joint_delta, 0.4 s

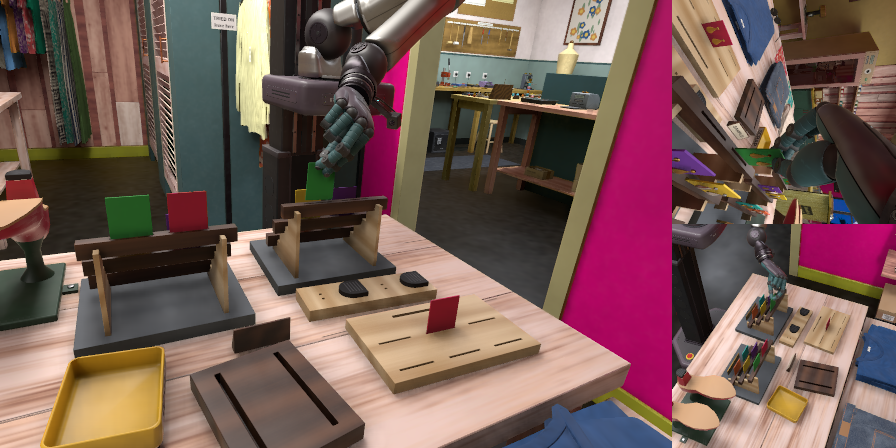R joints -33 66 -62 122 -7 -29 18, 495 -248 199, 1 -69 -73, 98 -12 13, 0, tips 15 39 124, 24 51 125, 7 53 125, -10 43 56, -22 42 51. Torso joints 811. Base. Camera 1051 -581 355, -78 51 -36, 52 85 6

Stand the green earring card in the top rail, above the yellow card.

R485525499494526516502500t503511496i498493497m499496497r500500500l500500500 B500500500
